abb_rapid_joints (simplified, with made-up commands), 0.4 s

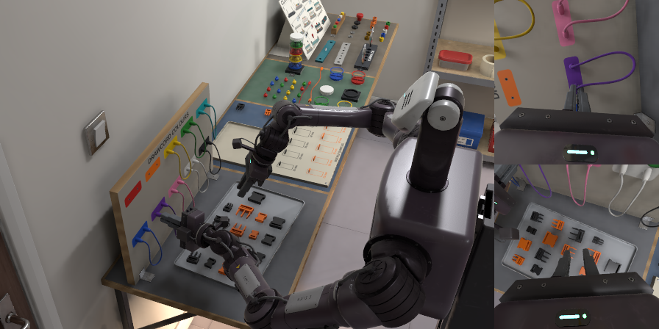R joints 45 60 -45 99 -69 -21 88, 558 -278 134, 41 19 -89, 41 -91 -1, 24. L joints 48 1 -87 52 41 -26 -51, 713 -85 135, 97 -22 -6, 0 27 -96, 2. Torso joints 768. Base. Camera 66 931 1276, 28 -73 -63, -93 -36 0
T_ROB_R: MoveAbsJ [45.3,59.9,-44.8,99.2,-69.3,-20.6,87.9], v10, fine, tool0;
T_ROB_R: g_MoveTo 23.9;
T_ROB_L: MoveAbsJ [48.0,0.8,-86.5,51.7,41.0,-25.9,-50.6], v10, fine, tool0;
T_ROB_L: g_MoveTo 2.5;
Set_torso [767.8];
Set_base [0.0,0.0,0.0];

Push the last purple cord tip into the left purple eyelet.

T_ROB_R: MoveAbsJ [45.3,60.0,-44.8,99.2,-69.3,-20.5,87.9], v10, fine, tool0;
T_ROB_L: MoveAbsJ [48.0,0.8,-86.5,51.7,40.4,-26.0,-50.6], v10, fine, tool0;
T_ROB_L: g_MoveTo 0.0;
Set_base [-0.1,0.0,0.0];
